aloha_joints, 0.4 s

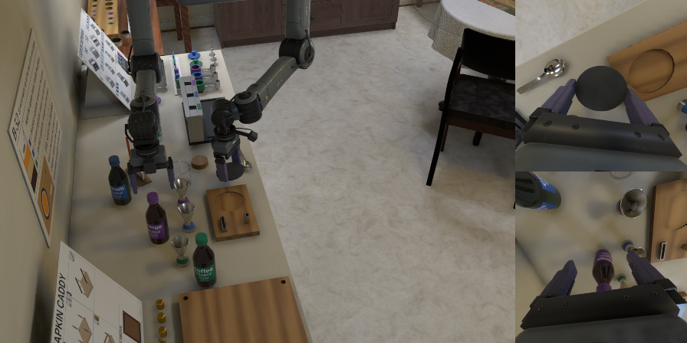R joints 7 1 3 93 1 -99 -4, 470 -274 155, 0 0 -100, 0 100 0, 94. L joints 12 1 -48 77 -49 -82 -28, 326 -36 62, 4 5 -100, 83 -56 1, 88. Torso joints 757. Base. Camera 1823 -205 1251, -77 13 -62, 19 98 -3
[0.202, 0.016, -0.831, 1.352, -0.862, -1.439, -0.485, 0.94, 0.114, 0.010, 0.059, 1.619, 0.017, -1.733, -0.076, 1.00, 0.757, 0.000, 0.000, 0.000]

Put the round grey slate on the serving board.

[0.503, -0.086, -0.872, 0.941, -0.964, -1.182, -0.869, 0.74, 0.114, 0.010, 0.060, 1.619, 0.017, -1.733, -0.077, 1.00, 0.757, 0.000, 0.000, 0.000]
